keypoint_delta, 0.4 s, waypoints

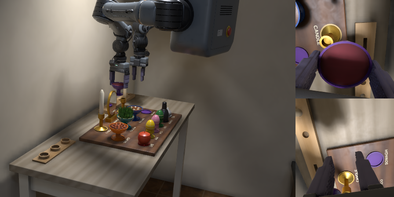R -23 457 1850, 1 100 0, 95 -1 -31, 38. L -124 470 1739, 0 100 0, -83 0 55, 83. Base. Camera 634, 2 30 95, 100 -7 0

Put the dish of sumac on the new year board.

R439500597500500500500500500 L607519501505499497497499502 B500500500
